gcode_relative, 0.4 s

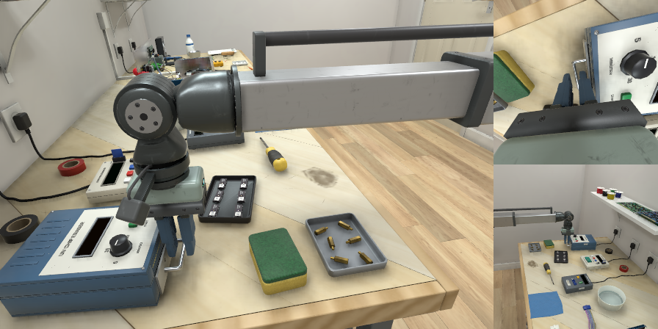R 798 694 43, 0 0 -100, 78 63 0, 16. Camera 498 894 365, 55 -68 -49, -80 -60 -7

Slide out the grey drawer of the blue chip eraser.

G91 G1 X0.0 Y0.1 Z-10.4
